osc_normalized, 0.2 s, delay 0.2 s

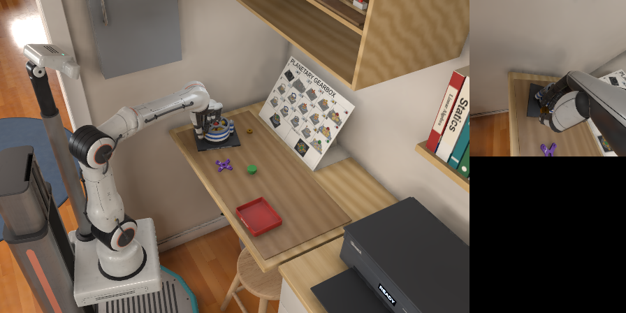R 424 372 110, 1 -1 -100, 40 92 -1, 16, tips 21 46 177, 34 84 178, 9 85 178, -14 61 79, -31 60 72. Base. Camera 215 -1037 1245, 18 73 -67, 97 -23 1

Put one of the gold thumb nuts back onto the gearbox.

[0.012, 0.130, 0.036, 0.001, 0.001, 0.199, 0.97, 0.000, 0.000, 0.000, 0.000, 0.000, 0.000, 0.000, 0.000, 0.000, 0.000, 0.000, 0.000, 0.000, 0.000, 0.000, 0.000, 0.000, 0.000]
